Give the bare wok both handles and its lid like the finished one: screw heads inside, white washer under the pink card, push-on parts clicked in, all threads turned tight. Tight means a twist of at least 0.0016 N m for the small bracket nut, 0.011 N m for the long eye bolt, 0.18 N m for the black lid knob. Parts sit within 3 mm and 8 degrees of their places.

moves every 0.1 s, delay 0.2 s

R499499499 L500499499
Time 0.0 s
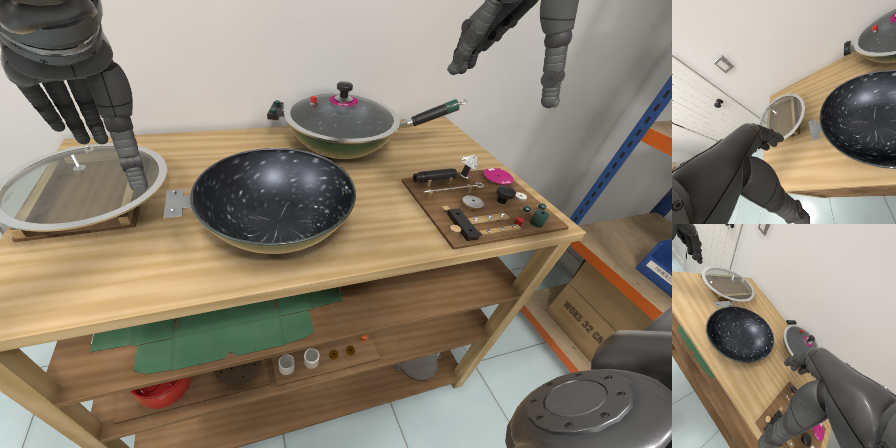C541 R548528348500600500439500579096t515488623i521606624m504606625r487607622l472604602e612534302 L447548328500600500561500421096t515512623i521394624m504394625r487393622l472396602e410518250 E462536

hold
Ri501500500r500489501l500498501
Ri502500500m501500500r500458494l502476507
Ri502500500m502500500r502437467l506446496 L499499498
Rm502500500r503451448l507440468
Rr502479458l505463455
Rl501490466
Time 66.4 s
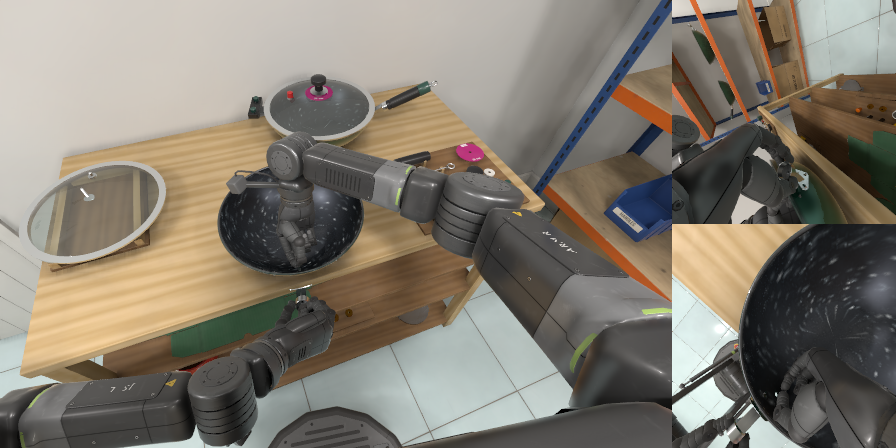C552 R483640331525557422466581548000t518536606i519554607m507544568r490541561l478540555e547582318 L487635309486546588402478496018t516472624i524441625m507437625r490457556l478458551e394604257 E490552

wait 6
R501499499
R502500499
R503500499
R502499499
hold
hold
L500498500499501501500
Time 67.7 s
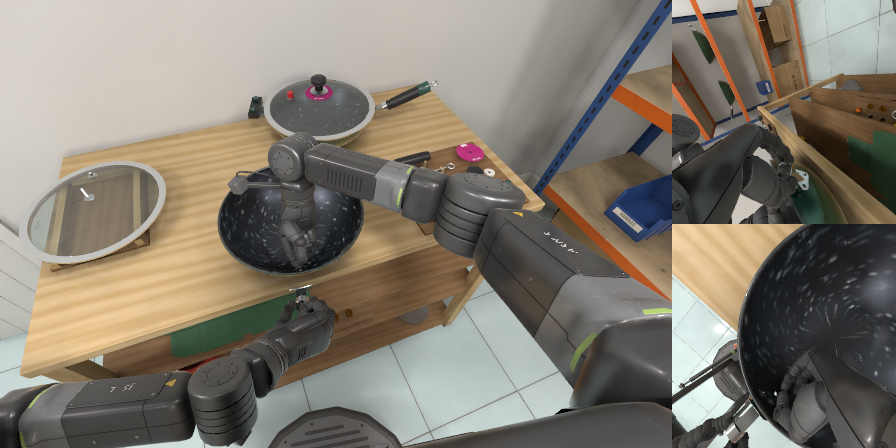C552 R484640331525557422466581548000t518536606i519554607m507544568r490541561l478540555e548582318 L487635309486546588402478496018t516472624i524441625m507437625r490457556l478458551e394604257 E490552

L500497502499501502500
L499496505498502504500
L499496506497503504500
L499495506497503504500
L500496505498502503500
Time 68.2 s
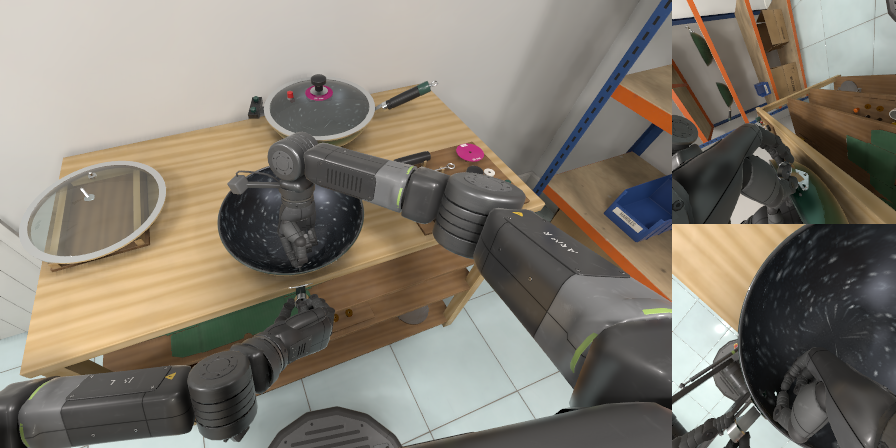C552 R484640331525557422466581548000t518536606i519554607m507544568r490541561l478540555e548582318 L486635311486547587403475498018t516472624i524441625m507437625r490457556l478458551e394602259 E490552

L500496504499501502500
L500496503
L500497502
L501498501
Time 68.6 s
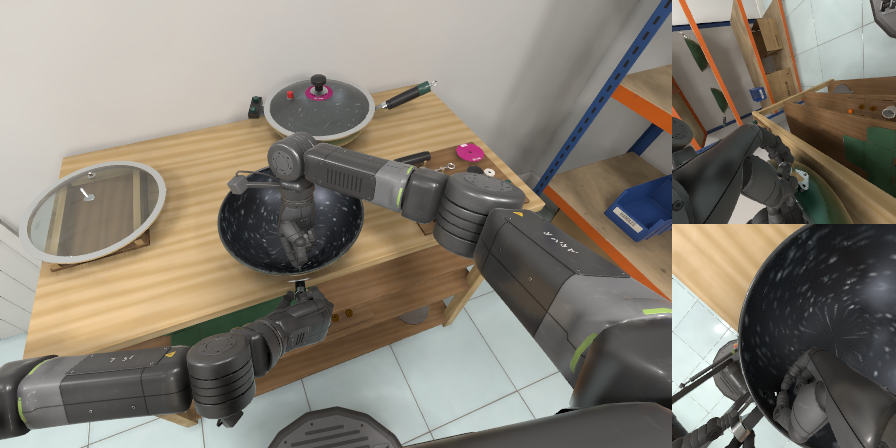C552 R484640331525557422466581548000t518536606i519554607m507544568r490541561l478540555e548582318 L486634313487549586404471502018t516472624i524441625m507437625r490457556l478458551e393599263 E490552

hold
hold
hold
hold
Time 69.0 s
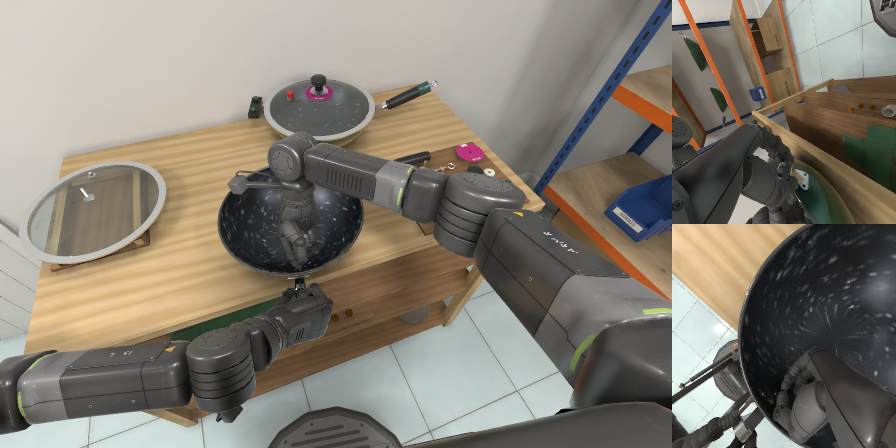C552 R484640331525557422466581548000t518536606i519554607m507544568r490541561l478540555e548582318 L486633314487549586404471502018t516472624i524441625m507437625r490457556l478458551e393598264 E490552

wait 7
L501499500
L502499500
hold
L501499499
hold
hold
L500498500
L500498501
L500498501500499500500
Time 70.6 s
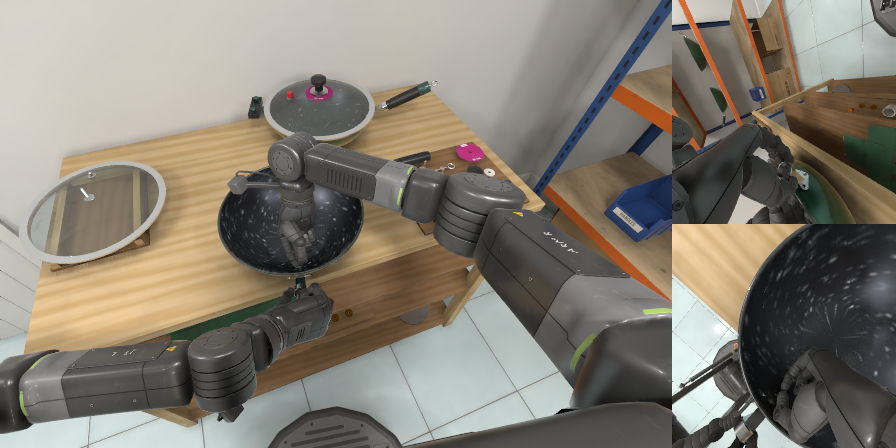C552 R484640331525557422466581548000t518536606i519554607m507544568r490541561l478540555e548582318 L486633314487549586404471502018t516472624i524441625m507437625r490457556l478458551e394598264 E490552

hold
Lt499476492i499507498
hold
hold
